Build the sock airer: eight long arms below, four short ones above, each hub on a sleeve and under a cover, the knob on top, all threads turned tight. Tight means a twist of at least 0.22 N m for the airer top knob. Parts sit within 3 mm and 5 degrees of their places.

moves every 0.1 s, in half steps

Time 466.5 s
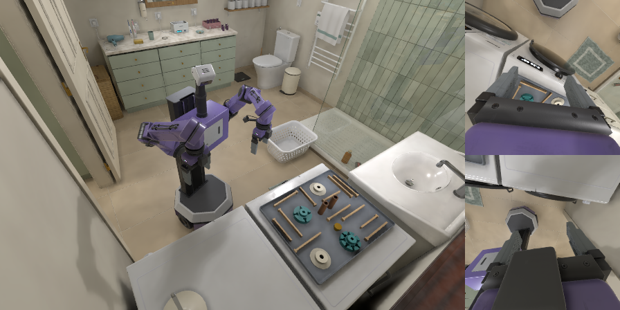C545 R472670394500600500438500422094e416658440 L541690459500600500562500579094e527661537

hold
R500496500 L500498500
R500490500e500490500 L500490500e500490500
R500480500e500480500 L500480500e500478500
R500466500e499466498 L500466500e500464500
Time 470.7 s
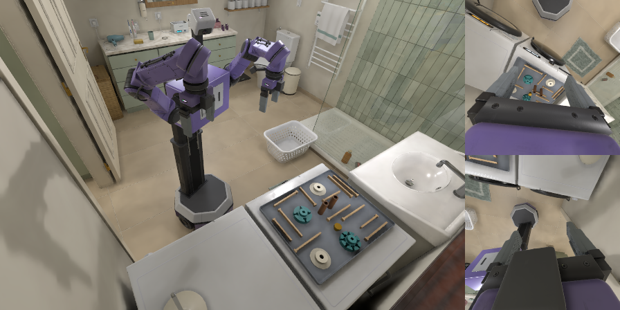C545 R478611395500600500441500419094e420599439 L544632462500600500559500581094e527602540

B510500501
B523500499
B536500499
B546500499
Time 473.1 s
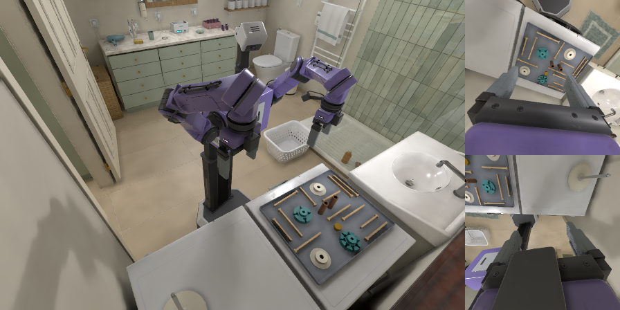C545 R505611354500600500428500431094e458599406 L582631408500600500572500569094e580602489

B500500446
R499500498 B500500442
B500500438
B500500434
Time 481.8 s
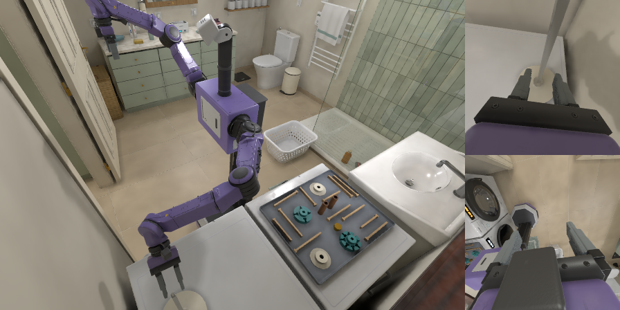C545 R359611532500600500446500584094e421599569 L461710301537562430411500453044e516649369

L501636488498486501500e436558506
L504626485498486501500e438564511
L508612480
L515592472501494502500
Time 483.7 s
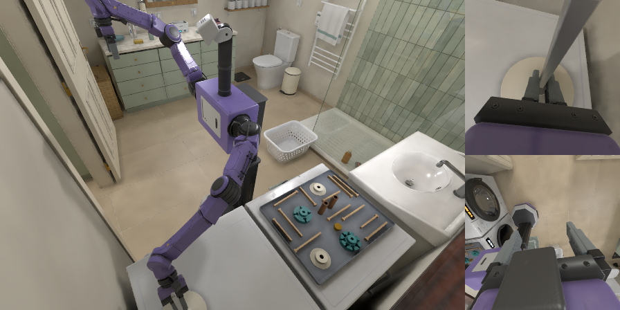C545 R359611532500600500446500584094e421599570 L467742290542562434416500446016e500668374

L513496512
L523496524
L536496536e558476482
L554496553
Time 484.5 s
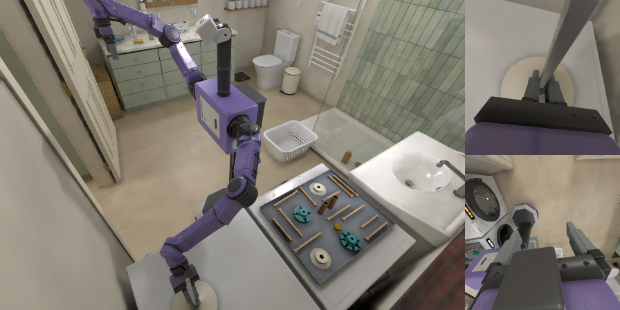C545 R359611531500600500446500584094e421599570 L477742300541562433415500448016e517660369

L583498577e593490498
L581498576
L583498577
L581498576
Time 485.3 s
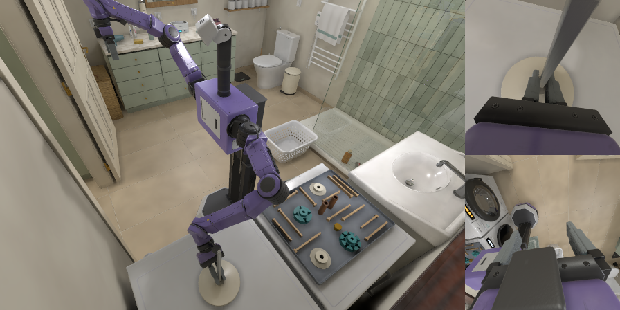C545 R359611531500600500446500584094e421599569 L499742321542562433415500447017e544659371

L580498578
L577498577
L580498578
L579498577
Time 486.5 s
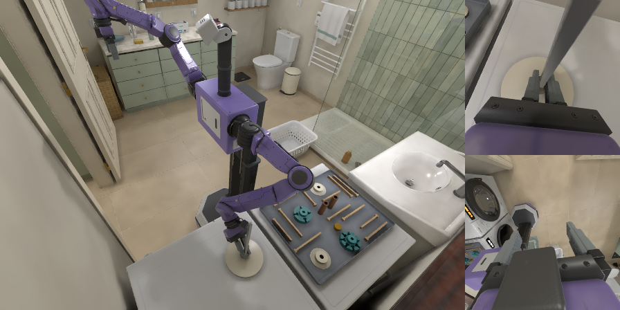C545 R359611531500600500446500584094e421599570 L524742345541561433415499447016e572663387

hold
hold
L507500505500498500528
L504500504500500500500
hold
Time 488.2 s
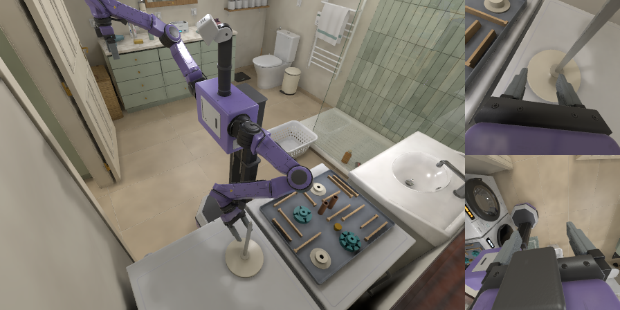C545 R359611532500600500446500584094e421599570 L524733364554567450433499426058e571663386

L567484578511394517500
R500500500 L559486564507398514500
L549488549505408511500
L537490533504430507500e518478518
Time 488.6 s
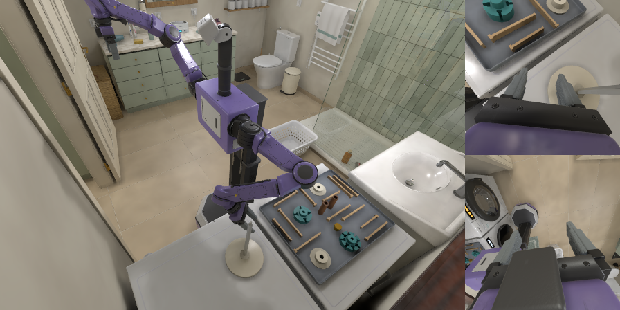C545 R359611532500600500446500584094e421599570 L533730375565574486479499402058e576662391

L524492521502450504500
L513494512501470502500
hold
hold
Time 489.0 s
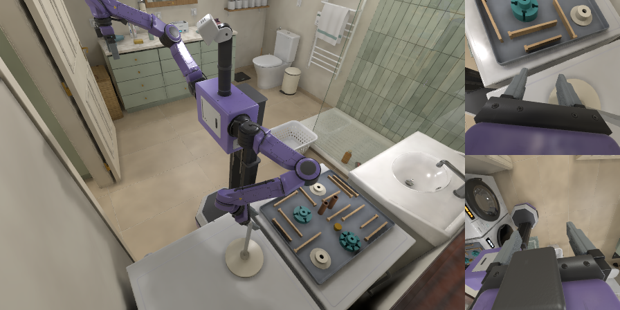C545 R359611532500600500446500584094e421599570 L536729378565576501501500400058e578659392

L503500501
hold
hold
L500500500
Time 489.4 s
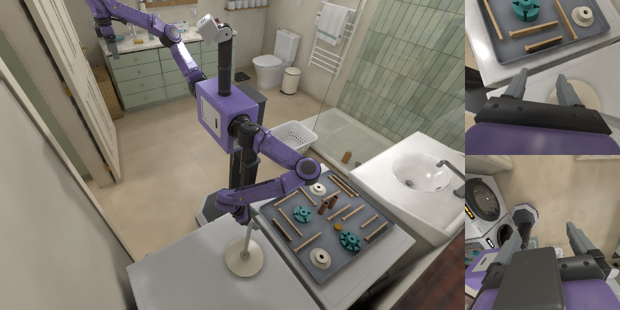C545 R359611532500600500446500584094e421599570 L537729378565576501502500400058e578659393

B500500506
B500500516
B500500529
L502502499 B500500540
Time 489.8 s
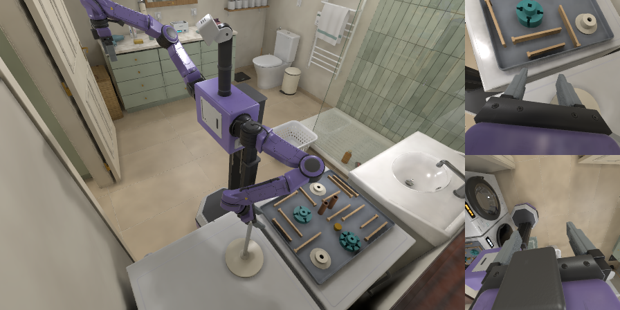C545 R358611524500600500442500581094e418599566 L544729380565576505508500400058e583659396

R502500495 B500500550
L503500501 B500500558
L503500501 B500500566
B500500572
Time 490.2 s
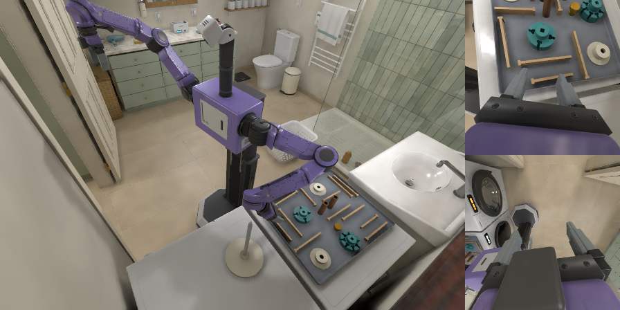C545 R357611496500600500428500569094e409599550 L565729389563576517525500403058e600659410

L503500501 B500500577
R502498499 B500500579
B500500579
B500500578
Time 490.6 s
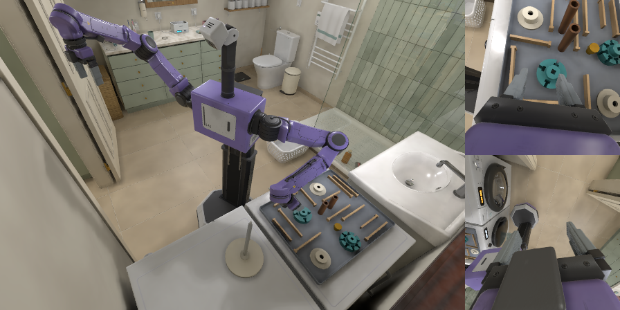C545 R362611461500600500414500551094e401599526 L591729406558576531547500412058e619659435

R500500500 B500500576
B500500571
B500500564
B500500556
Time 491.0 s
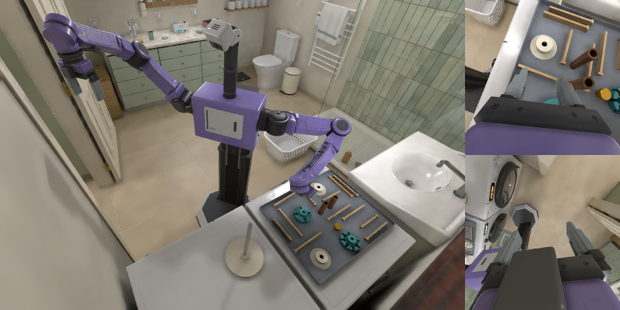C545 R374611433500600500405500532094e398599503 L609729425550576542564500423058e630659460

B500500547
R497500504 B500500536
L497500499 B500500525
B500500513
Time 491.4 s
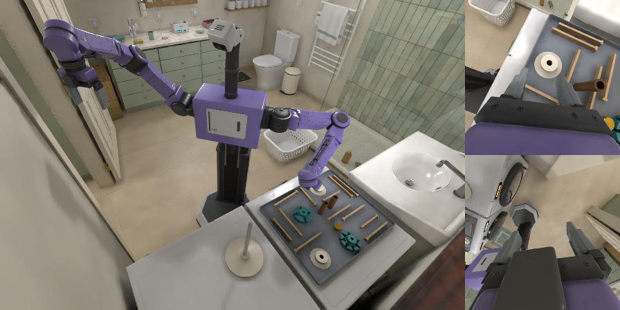C545 R381611420500600500403500522094e399599491 L616730436546576547571500430058e634659475

R497500504 L496498497
hold
hold
R498500501 L500500500
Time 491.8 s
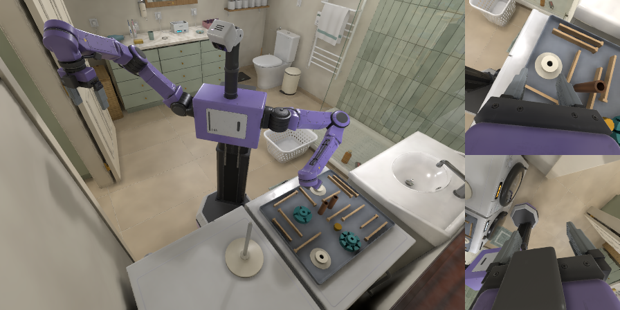C545 R381611421500600500403500522094e399599491 L615729436546576547572500430058e635659475

hold
hold
R500500500
L500500500
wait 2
L500498504500490500500
L503496510498476501500
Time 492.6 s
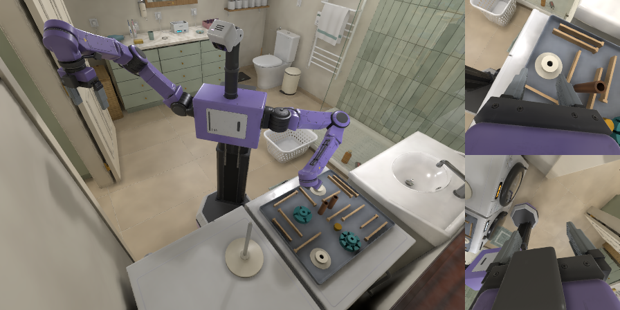C545 R381611421500600500403500522094e398599491 L615729436545576548573500432058e635659475

L505492520496452502500
L511488526496428502500
L516484528496402502500
L520480521498384501500
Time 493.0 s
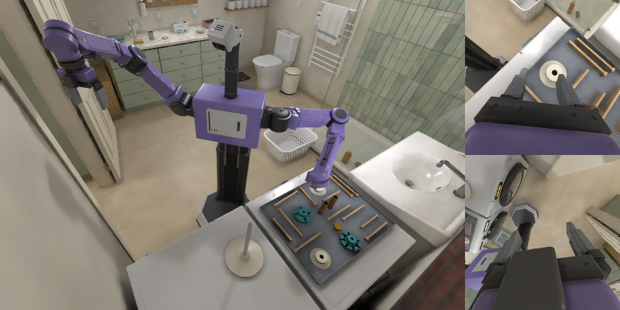C545 R381611421500600500403500522094e398599491 L617728440522577560594500465058e634658479

L524478508500372500500
L528476493504368500500e496482527
L533474477508366503500e497484513
L537474461509366504500e498486505
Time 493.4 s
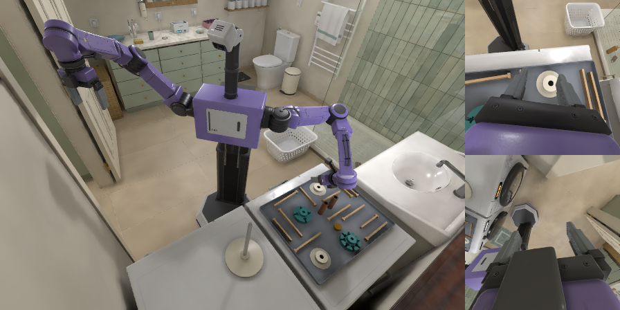C545 R381611421500600500403500522094e399599491 L621724439477576561594500535058e634654484

L541476443511366508500e501488493
L546478427513368512500e502492486
L550482412513372516500e503502476
L551490402512380519500
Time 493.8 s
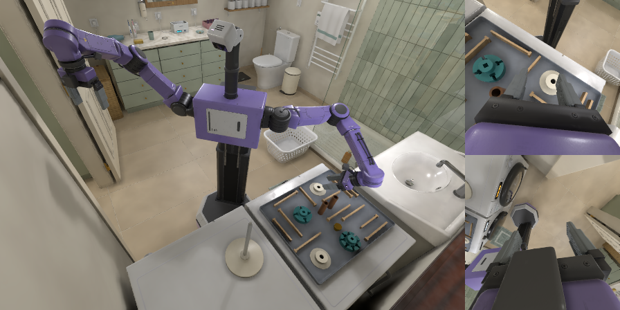C545 R381611421500600500403500522094e399599491 L628721427437569535548500588058e634653482

L549504406507398519500
L543516416504420516500
L530526440501446511500
L517530462501468506500
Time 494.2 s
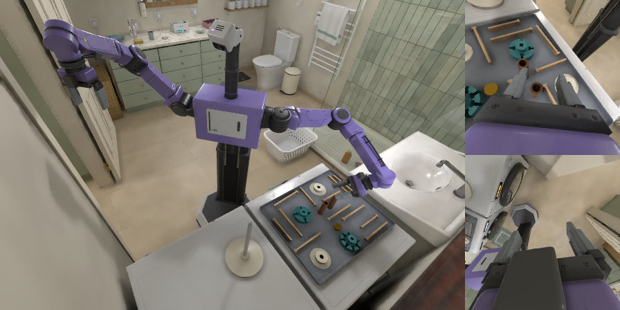C545 R381611421500600500403500522094e399599491 L635723415422562506508500600058e635655476

L507524483
hold
hold
L500502500
hold
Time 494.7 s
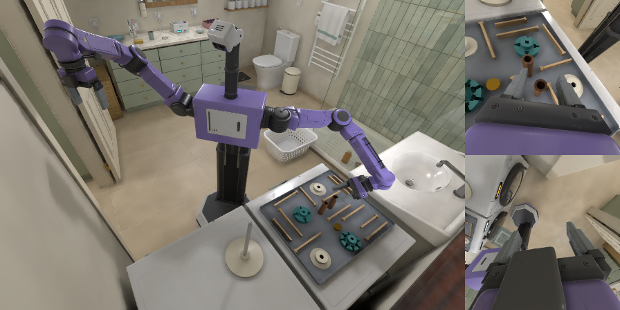C545 R381611421500600500403500522094e399599491 L635725414421562503503500600058e635656475

hold
L500510500
L500520500
L500536500498500501500
L500546500
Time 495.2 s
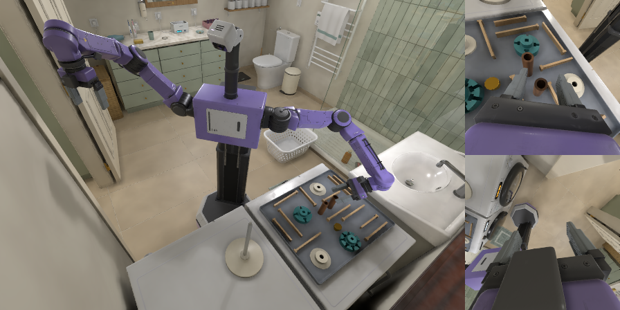C545 R381611421500600500403500522094e399599491 L635728414421562503503500600058e635657473

L500554500
L500554500
L500548500
L500538500
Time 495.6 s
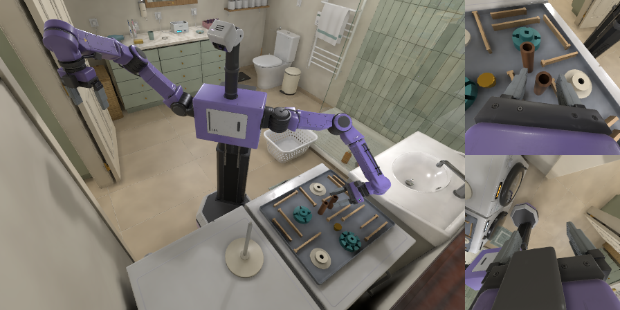C545 R381611421500600500403500522094e399599491 L635736413421561502503501600058e635658469

hold
L500512500
hold
L501502502502500499461
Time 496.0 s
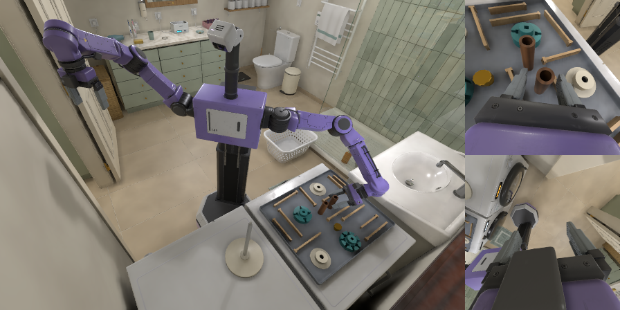C545 R381611421500600500403500522094e399599491 L635739413421561502503501600058e635659467

hold
hold
L500500500500500500500
hold
hold
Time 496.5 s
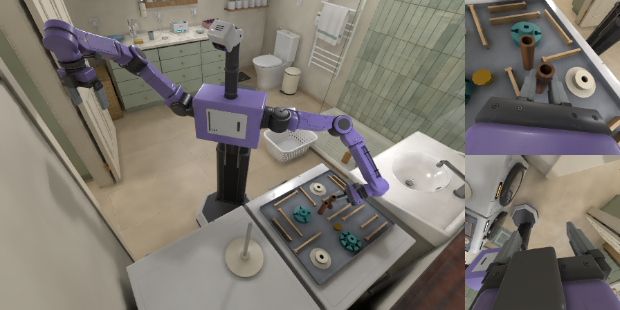C545 R381611421500600500403500522094e399599491 L635739413421561503503500600027e635659467

L500488500500500500490
L500474500
L500448500
L498426501
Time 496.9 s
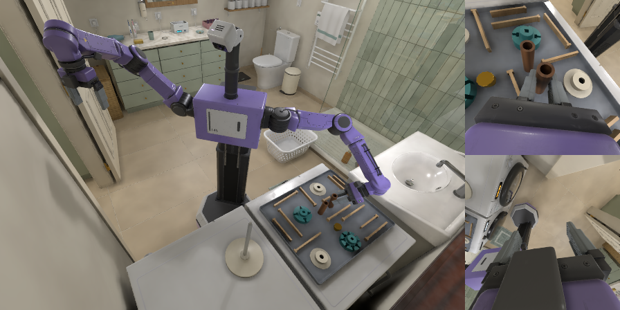C545 R381611420500600500403500522094e399599491 L635734413421561503503500600027e635658469

L497410499
L492400493499502503500
L478390478500506504500
L459384458500508509500
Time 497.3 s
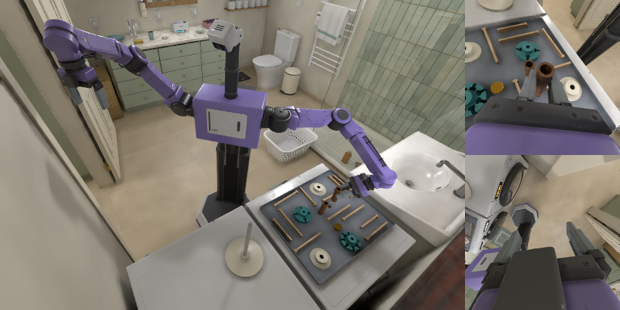C545 R381611421500600500403500522094e399599491 L633719412421561503504500600027e635655476

L438380439501512511500
L421382428502512513500
L408388419502512513500
L400394414501512511500
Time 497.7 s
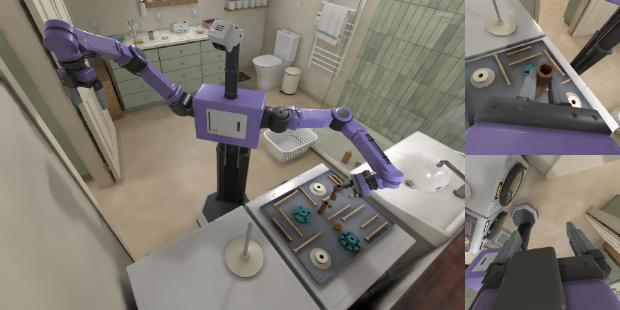C545 R381611421500600500403500522094e399599491 L622701401418557509511500599027e635653473

L392400411501510511500
L390404410500508509500
L388410411501506506500
L385412410500504504500
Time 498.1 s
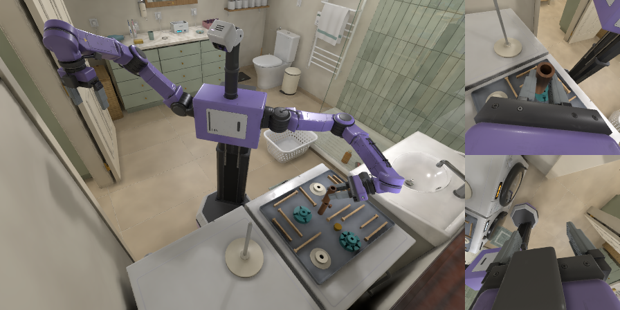C545 R381611421500600500403500522094e399599491 L605686387416553513515500599027e634654464

L382416412
L378418414
L376422415499498498500
L374424416
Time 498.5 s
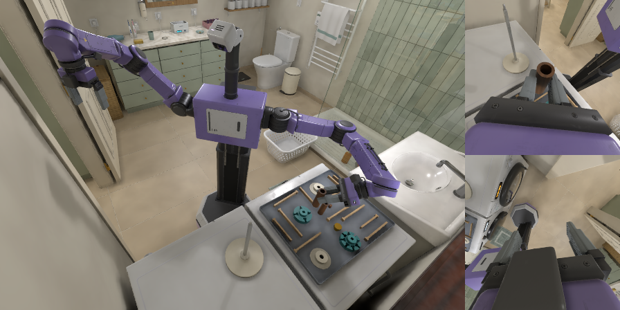C545 R381611421500600500403500522094e399599491 L586674373417553514516500599027e632655451

L373428416497494495500
L369430418497492495500
L366436420497490490500
L365440423497488490500
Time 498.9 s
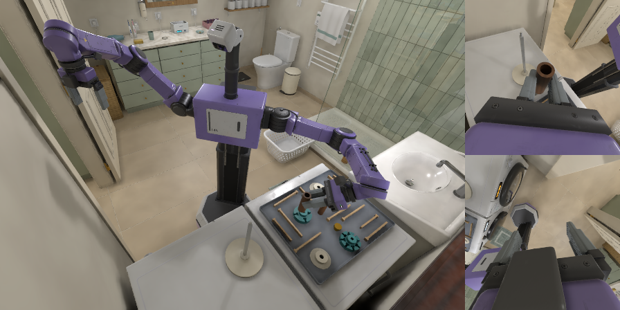C545 R381611421500600500403500522094e399599491 L566663361418557511513500599027e626655437

L372452433497488490500
L387466445497488490500
L411482462498490492500
L438494475
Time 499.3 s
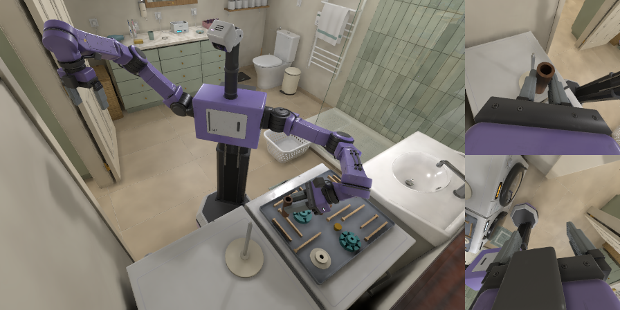C545 R381611421500600500403500522094e399599491 L548658353421561506508500600027e618652425

L464500487
hold
hold
hold
hold
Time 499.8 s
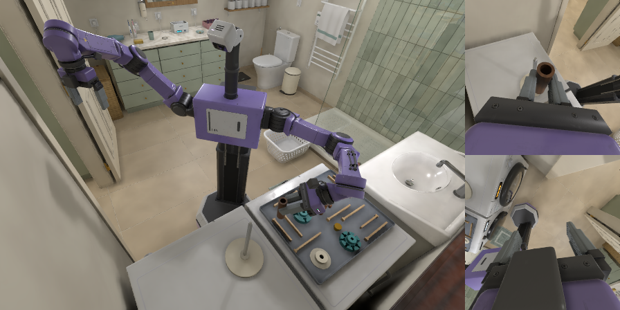C545 R381611421500600500403500522094e399599491 L545658352421561505507500600027e616651424

L486500498
L470500495499500503500
L444500490499500507500e482510478
L421502486501500511500
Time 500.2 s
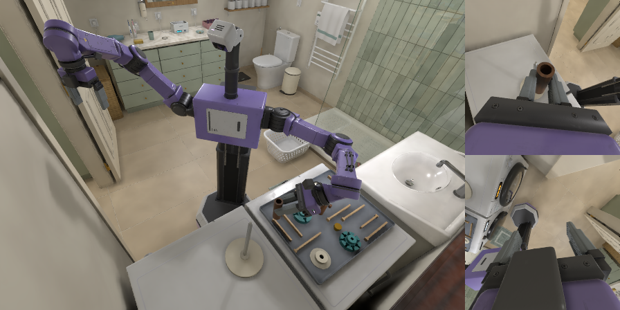C545 R381611421500600500403500522094e399599491 L540658351420560505507500600027e615651422

L403502482500500513500
L399502482500500513500
L410506485499498512500
L429510489500498509500
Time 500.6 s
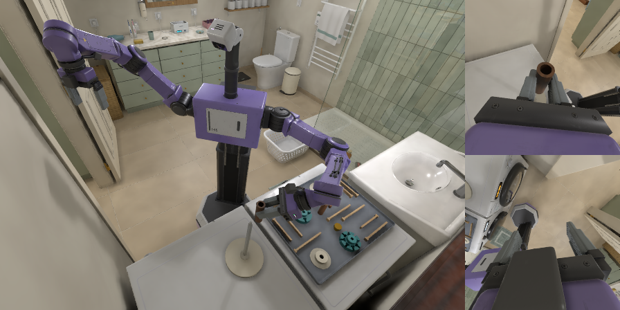C545 R381611421500600500403500522094e398598491 L525659348416555506507500600027e609653417

L454518494
L476526497
L490530498
L497534499e503520501
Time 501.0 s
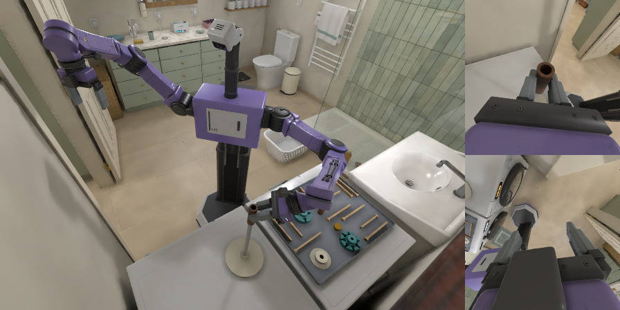C545 R381611421500600500403500522094e398598491 L521663347415553505506501600027e608654415

L499532498
L500530500
L500520500
hold
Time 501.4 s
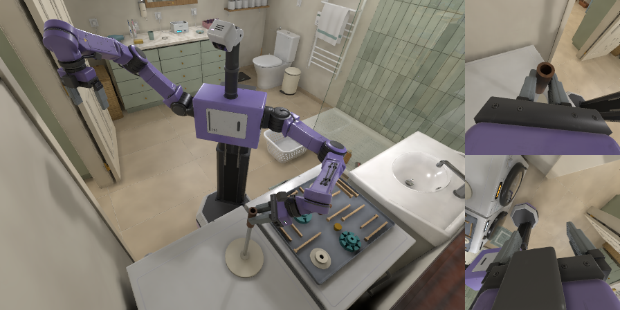C545 R381611421500600500403500522094e398599491 L521667347415553505506500600027e608656416

hold
hold
hold
hold
L500512500
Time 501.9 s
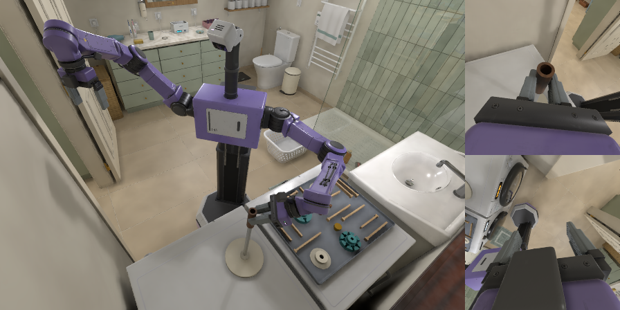C545 R381611421500600500403500522094e398599491 L521667347415553505506500600027e608656416

L500528500
L500556500
L500578500
L500598500
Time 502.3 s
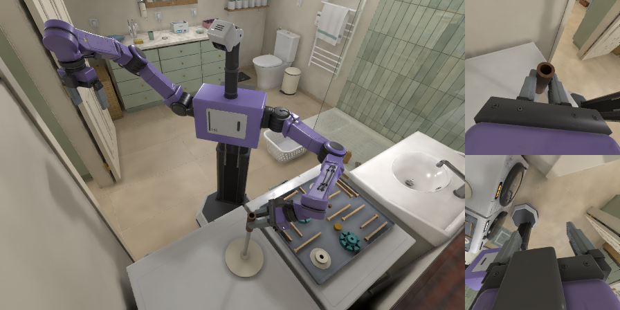C545 R381611421500600500403500522094e398599491 L521676347415553505506500600027e609658416

L502608499e503540505
L502614499
L500614500
L500616500500500500500
